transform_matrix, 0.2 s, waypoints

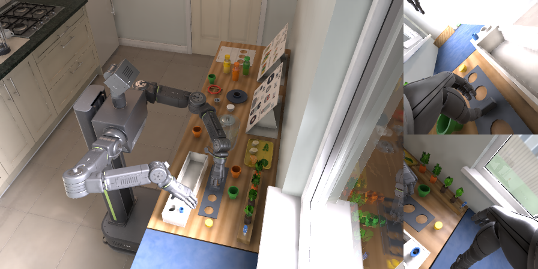R 468 -363 1111, 0 0 -100, 100 0 0, 81, tips 13 -10 103, 18 89 104, 3 90 105, -11 90 102, -24 88 86. L 550 -104 922, 0 0 -100, -2 100 0, 23, tips 12 -22 104, 20 -57 105, 5 -57 105, -8 -34 56, -18 -33 50. Base. Camera 731 -1112 2306, -17 68 -71, 97 23 0
right matrix: 0.000 1.000 -0.002 0.468 1.000 0.000 0.002 -0.363 0.002 -0.002 -1.000 1.111; gripper: 0.081; thumb: 0.013 -0.010 0.103; index: 0.018 0.089 0.104; middle: 0.003 0.090 0.105; ring: -0.011 0.090 0.102; little: -0.024 0.088 0.086
left matrix: -1.000 -0.024 -0.003 0.550 -0.025 1.000 0.003 -0.104 0.003 0.003 -1.000 0.922; gripper: 0.023; thumb: 0.012 -0.022 0.104; index: 0.020 -0.057 0.105; middle: 0.005 -0.057 0.105; ring: -0.008 -0.034 0.056; little: -0.018 -0.033 0.050
base: 0.000 0.000 0.000

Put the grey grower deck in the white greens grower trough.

right matrix: 0.000 1.000 -0.003 0.468 1.000 0.000 0.002 -0.362 0.002 -0.003 -1.000 1.111
left matrix: -1.000 -0.002 0.002 0.551 -0.002 1.000 -0.001 -0.106 -0.002 -0.001 -1.000 0.919; gripper: 0.024; thumb: 0.012 -0.021 0.105; index: 0.020 -0.058 0.106
